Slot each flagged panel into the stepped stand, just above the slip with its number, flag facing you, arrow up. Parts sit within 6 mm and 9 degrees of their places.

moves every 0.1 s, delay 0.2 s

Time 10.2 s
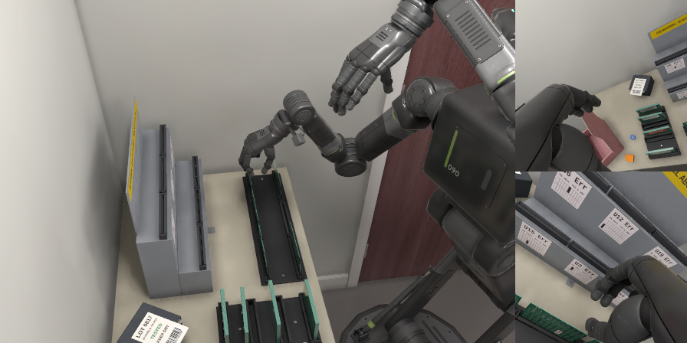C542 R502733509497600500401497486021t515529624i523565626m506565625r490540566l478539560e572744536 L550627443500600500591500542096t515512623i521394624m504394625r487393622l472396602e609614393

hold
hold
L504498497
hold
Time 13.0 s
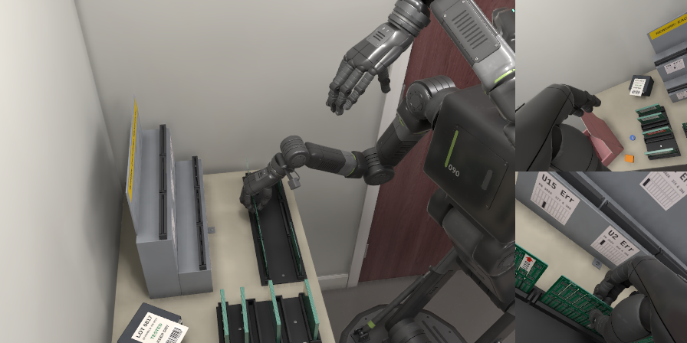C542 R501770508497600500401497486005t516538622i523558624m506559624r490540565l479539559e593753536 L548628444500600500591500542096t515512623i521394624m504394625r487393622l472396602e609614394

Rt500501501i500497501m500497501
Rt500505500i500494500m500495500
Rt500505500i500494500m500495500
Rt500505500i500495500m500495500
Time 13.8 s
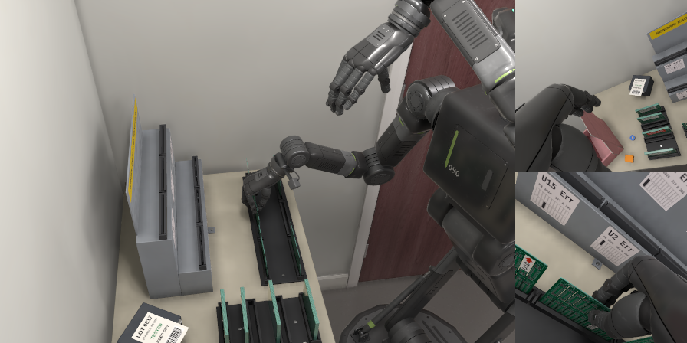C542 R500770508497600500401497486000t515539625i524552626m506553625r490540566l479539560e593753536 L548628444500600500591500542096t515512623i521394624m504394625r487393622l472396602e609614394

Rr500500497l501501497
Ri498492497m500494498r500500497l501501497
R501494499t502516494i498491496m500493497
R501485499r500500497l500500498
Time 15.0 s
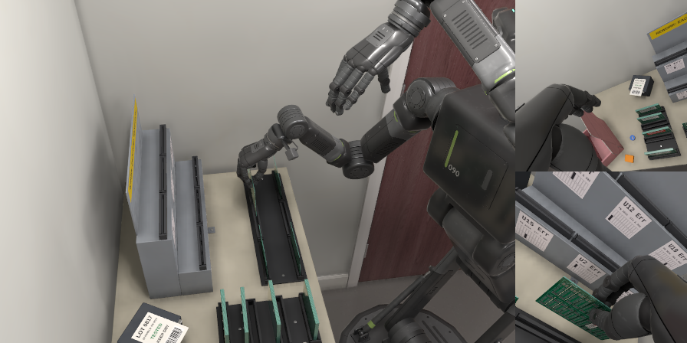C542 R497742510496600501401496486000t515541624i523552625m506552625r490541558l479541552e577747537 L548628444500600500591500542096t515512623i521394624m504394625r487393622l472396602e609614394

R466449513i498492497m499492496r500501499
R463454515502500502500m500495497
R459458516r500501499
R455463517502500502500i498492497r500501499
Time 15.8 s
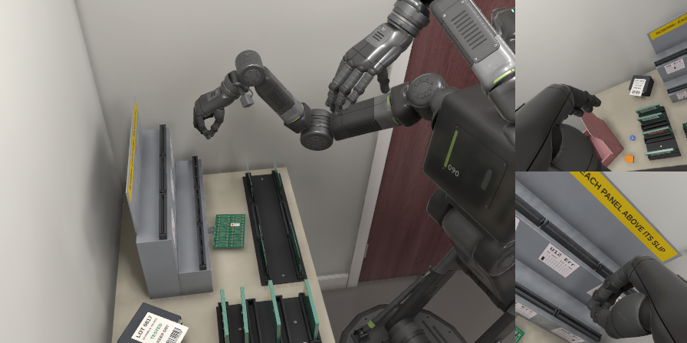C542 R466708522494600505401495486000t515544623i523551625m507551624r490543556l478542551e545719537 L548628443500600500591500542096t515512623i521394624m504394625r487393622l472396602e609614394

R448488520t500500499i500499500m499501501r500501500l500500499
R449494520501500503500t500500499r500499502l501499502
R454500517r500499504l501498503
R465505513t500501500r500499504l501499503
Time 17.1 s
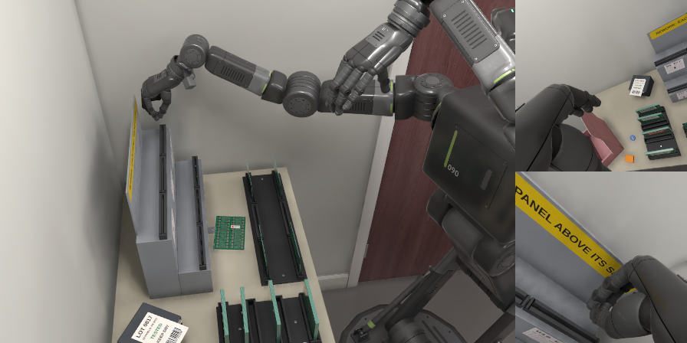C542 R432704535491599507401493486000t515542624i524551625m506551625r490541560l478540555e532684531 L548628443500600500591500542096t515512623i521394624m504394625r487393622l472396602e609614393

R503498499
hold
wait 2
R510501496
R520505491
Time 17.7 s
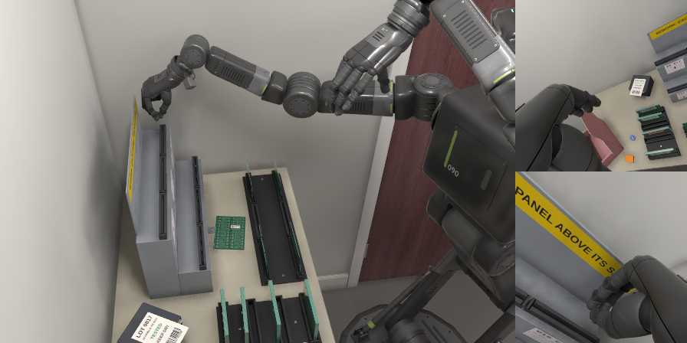C542 R432704535491599507401492486000t515542624i524551625m506551625r490541560l478540555e532685531 L548628443500600500591500542096t515512623i521394624m504394625r487393622l472396602e609614393

R534511485
R544514480
R551518477499500499500
R553522476
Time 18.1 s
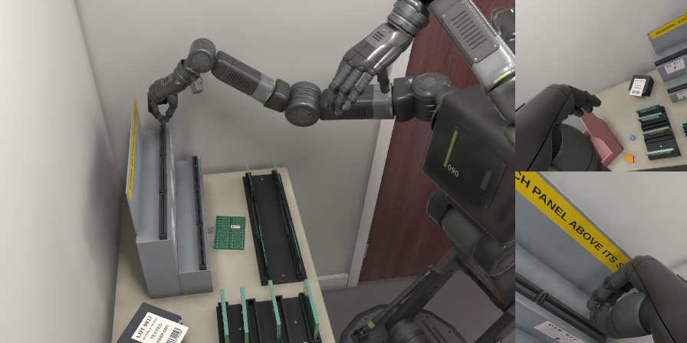C542 R438706532491599507401492486000t515542624i524551625m506551625r490541560l478540555e534696533 L548628443500600500591500542096t515512623i521394624m504394625r487393622l472396602e609614393

R553525476498500498500
R552527476e528545501
R550529476497499498500
R549532476
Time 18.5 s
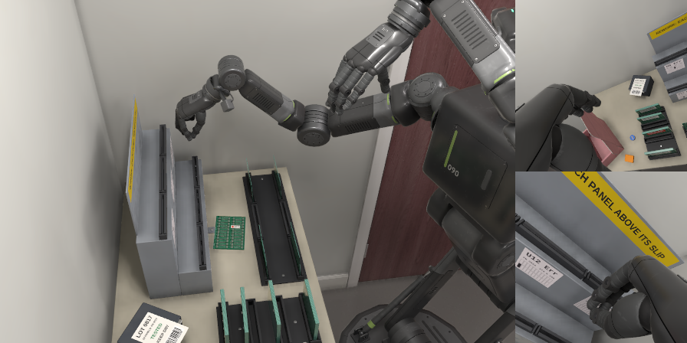C542 R458715523491599506401492486000t515542624i524551625m506551625r490541560l478540555e544717537 L548628443500600500591500542096t515512623i521394624m504394625r487393622l472396602e609614393

R548535477498500498500
R546537478498500498500
R543541479498500498500
R540543481498500499500
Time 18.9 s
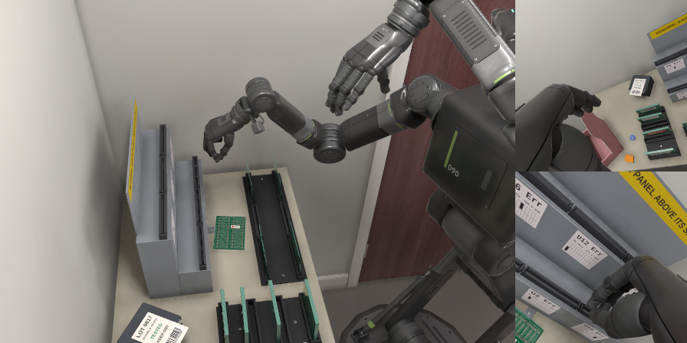C542 R476727514492600503401493486000t515542624i524551625m506551625r490541560l478540555e557733537 L548628443500600500591500542096t515512623i521394624m504394625r487393622l472396602e609615394

R536547483498500499500
R532550485498500499500
R525552487
R519553490
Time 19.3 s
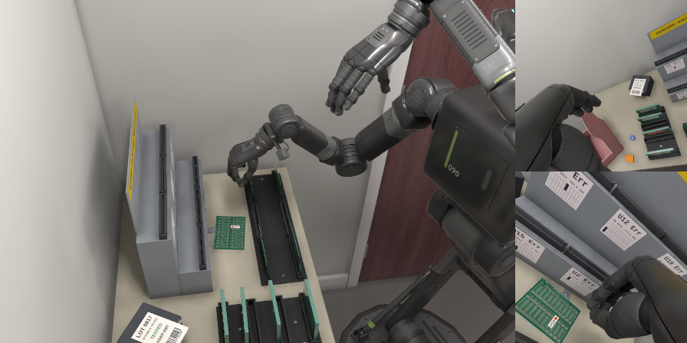C542 R492744507493600501401494486000t515542624i524551625m506551625r490541560l478540555e574746536 L548628443500600500591500542096t515512623i521394624m504394625r487393622l472396602e609615394

R511544494
R506533497
R502518498499500500500
hold
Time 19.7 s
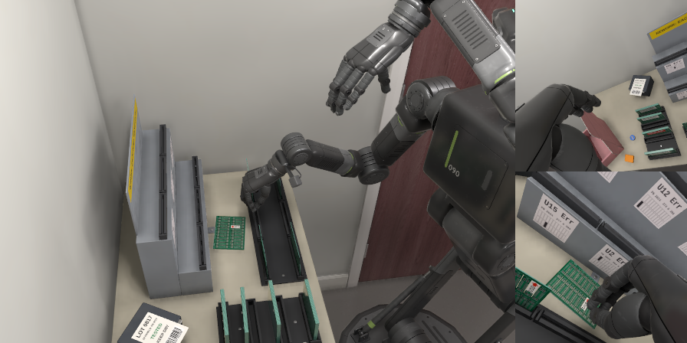C542 R500764503494600500401494486000t515542624i524551625m506551625r490541560l478540555e590753536 L548628443500600500591500542096t515512623i521394624m504394625r487393622l472396602e609615394

hold
hold
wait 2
R499498500
hold
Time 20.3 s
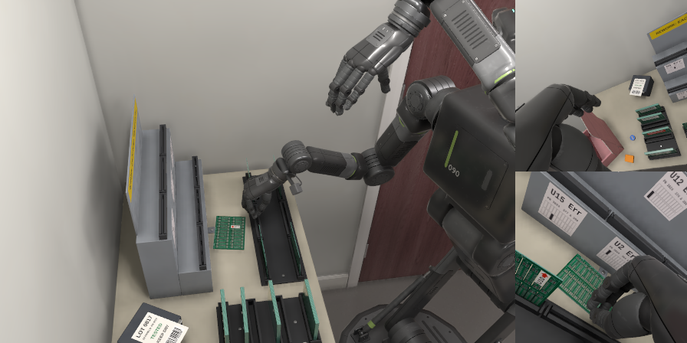C542 R500769502494600499401494486000t515542624i524551625m506551625r490541560l478540555e592753536 L548628443500600500591500542096t515512623i521394624m504394625r487393622l472396602e609614394

hold
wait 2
Rt509505499i501505501m501503501r500500501
Rt532517492i506540502m502526507r500497512l501499504
Rt545531479i506570490m501565502r497514547l499501526
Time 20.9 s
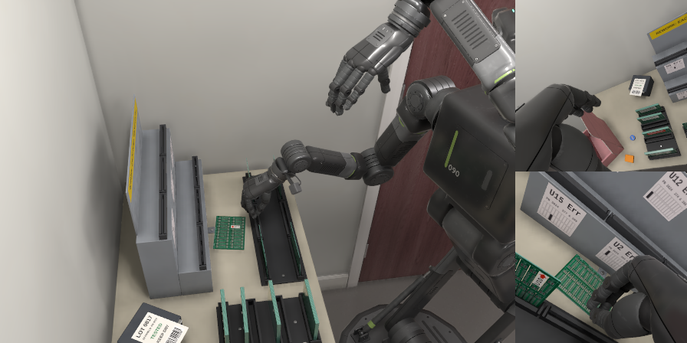C542 R500769503494600499401494486000t515542624i524551625m506552625r490541560l478540555e592753536 L548628443500600500591500542096t515512623i521394624m504394625r487393622l472396602e609614394

Rt538542465i501576475m498582487r493563557l491530548
Rt511546459i499551473m497568475r492605522l482574532
Rt497534467i496523483m497536478r495589490l482579504
Rt491517483i498507493m499514488l488552483
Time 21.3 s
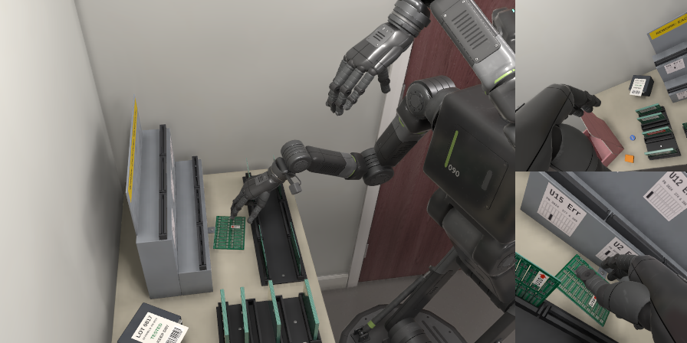C542 R500769503494600499401494486033t565578598i529627613m506626624r485575620l476553596e592753536 L548628443500600500591500542096t515512623i521394624m504394625r487393622l472396602e609614394

Rt493505497i499505494m499509491r500511489l498518487
R501500499m500506494l500505495
R501507499r500502498
R501517499
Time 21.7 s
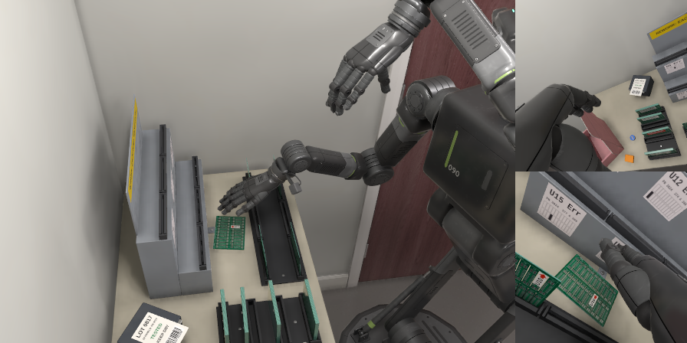C542 R500769503494600499401494486028t557604574i527641599m504652604r482644599l460621587e592753536 L548628443500600500591500542096t515512623i521394624m504394625r487393622l472396602e609614394

R501532499
R501543499501500500500
R502546499
R501540499
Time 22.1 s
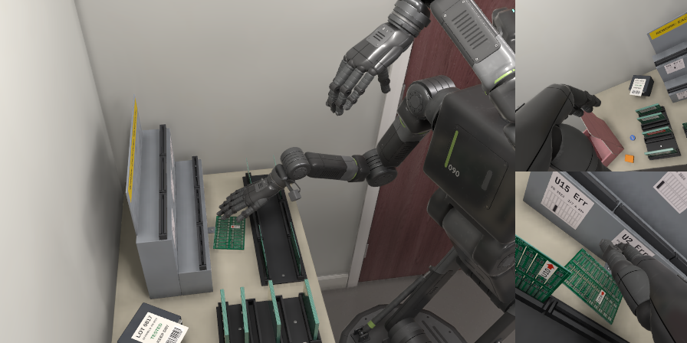C542 R500778502495600499401495486030t556604575i527643597m504653602r482645597l460622586e594754535 L548628443500600500591500542096t515512623i521394624m504394625r487393622l472396602e609614394

R501529500
R501520500
R500514499
R500512499
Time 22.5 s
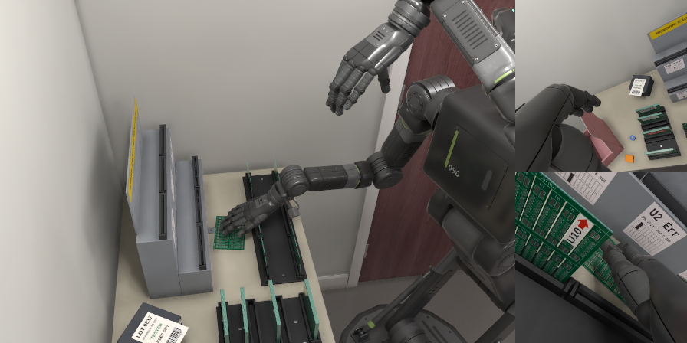C542 R500792503495600500401495486030t556604575i527643597m504653602r482645597l460622586e599755534 L548628443500600500591500542096t515512623i521394624m504394625r487393622l472396602e609614394

R501508499m500499500
Rm500497503
Ri500500501
Rm500498503r500499501
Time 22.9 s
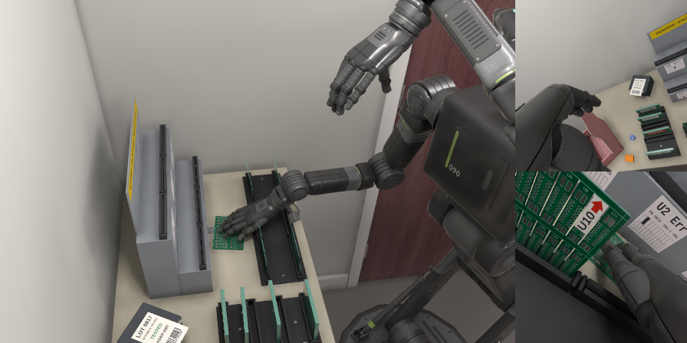C542 R500796502493600499401493486031t556604575i527643596m504656598r482646597l460622586e600755533 L548628443500600500591500542096t515512623i521394624m504394625r487393622l472396602e609614394

Rm500497504
R503502500i500498502m500496505
R506502501i499497503m500495506r500498502
R509502501i499498502m500495507
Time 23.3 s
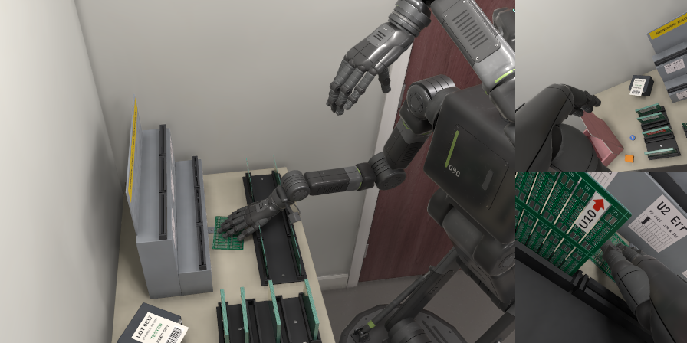C542 R500796502492600499401492486032t556604575i527644597m504657598r482646596l460622586e601756533 L548628444500600500591500542096t515512623i521394624m504394625r487393622l472396602e609614394

R512502501i500500499m501494507
R513502501i500499500m501493508
R513502501r500500501
R513502501i500501500r500499501
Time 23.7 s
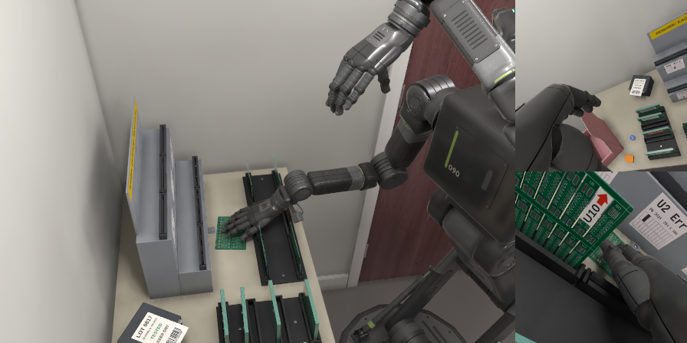C542 R503796503493600499401493486031t556604575i526643597m504656599r482644598l460622586e603756534 L548628444500600500591500542096t515512623i521394624m504394625r487393622l472396602e609614394

R513502501i500501500m500493508r500500501
R513502501m500492508r500500499
R513502501m500492509
R513502501m500491509
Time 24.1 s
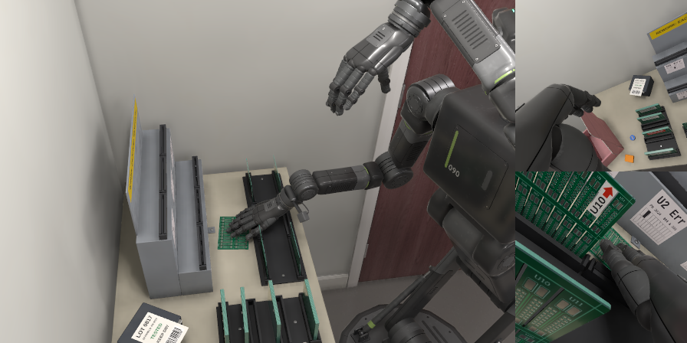C542 R507796503493600499401493486031t556604575i527644596m505656599r482645597l460622586e606756535 L548628443500600500591500542096t515512623i521394624m504394625r487393622l472396602e609614394

R513502502m500492509r500500499
R511502501m500491510r500501498
R508503501r500501498
R505501500m499491510r500501497
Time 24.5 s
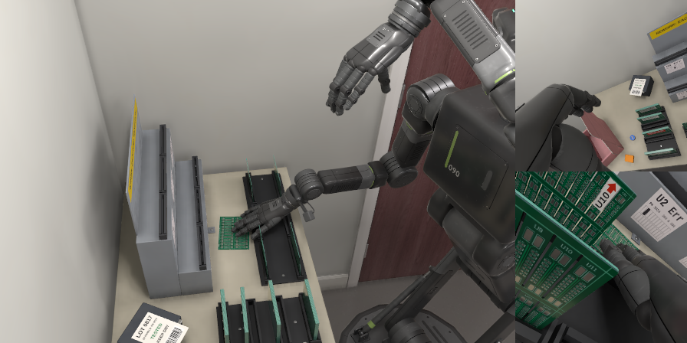C542 R510796504492600499401492486030t556604575i527644597m505655600r483644599l460622586e610756536 L548628443500600500591500542096t515512623i521394624m504394625r487393622l472396602e609614394

R505496500r500501497
R505491500m498490510r499501497
R504486501r500500499
R503478500r500500499
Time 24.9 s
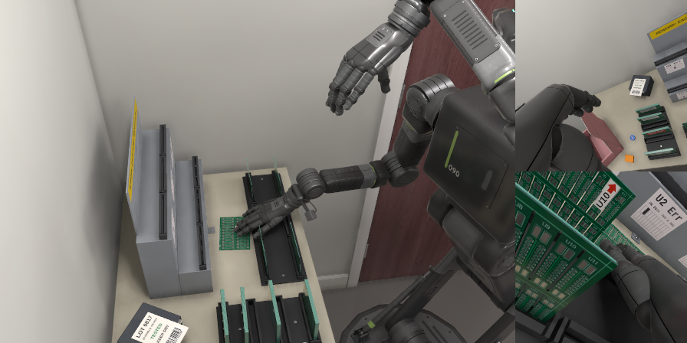C542 R512795504493600499401493486029t556604575i527644597m505653603r483643600l460622586e611756536 L548628443500600500591500542096t515512623i521394624m504394625r487393622l472396602e609614394

R503467500m500499501r500500499
R503458499m501506494r499504495
R504454500m501507493
R504457499m501506494
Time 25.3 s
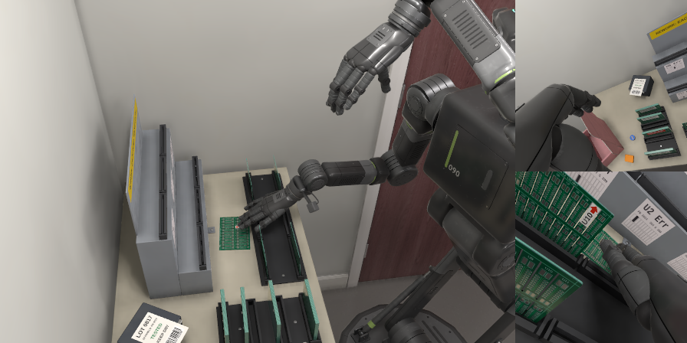C542 R513785504494600499401494486026t556604575i527644597m504646609r483640603l460622586e611755538 L548628444500600500591500542096t515512623i521394624m504394625r487393622l472396602e609614394

R504466500m500503497r500503496
R502478499
R501490500
hold
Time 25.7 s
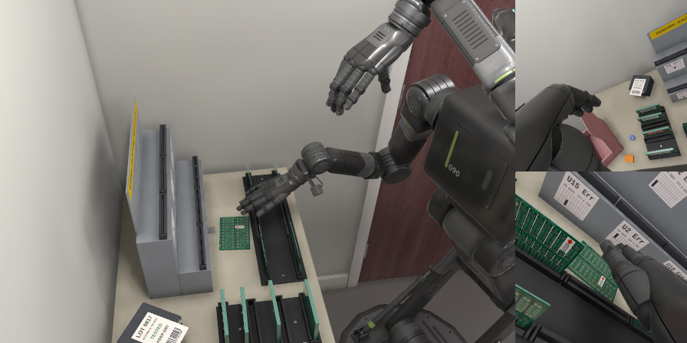C542 R514771504494600500401494486030t556604575i527644597m504653602r482642601l460622586e606755539 L548628443500600500591500542096t515512623i521394624m504394625r487393622l472396602e609614394

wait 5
R500500499
hold
hold
hold
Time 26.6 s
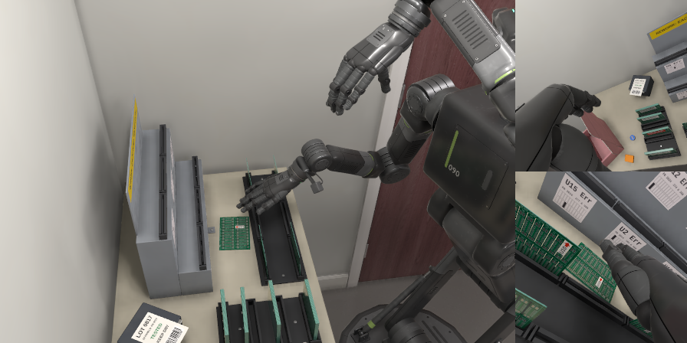C542 R514769505495600499401495486030t556604575i527644597m504653602r483642601l460622586e605755539 L548628443500600500591500542096t515512623i521394624m504394625r487393622l472396602e609614394

R494506498
R487514497500498500500
R480529496500493500500
R478540496500490500500
R483546497500490500500
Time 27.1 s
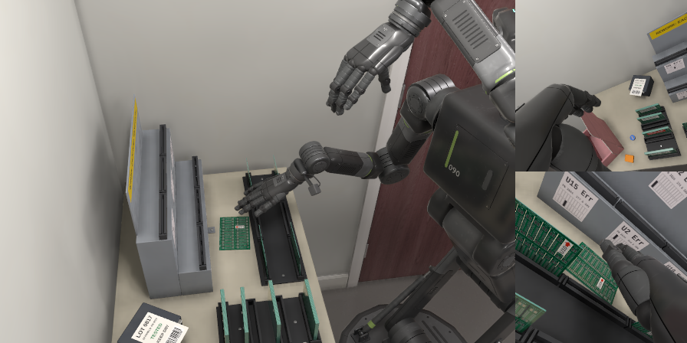C542 R512772504495600499401495485030t556604575i527644597m504653602r483642601l460622586e604755539 L548628443500600500591500542096t515512623i521394624m504394625r487393622l472396602e609614394

R489542497500493501500
R495532499
R499521499
R500515499
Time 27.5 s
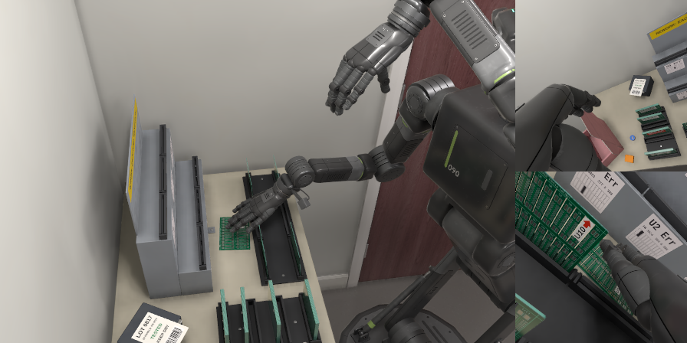C542 R505789503495600499404495474030t556604575i527644597m504653602r483642601l460622586e601754540 L548628444500600500591500542096t515512623i521394624m504394625r487393622l472396602e609614394

R500512499500500500500
R500508499
R501506500r500502497
R501504503m500498502r500502497
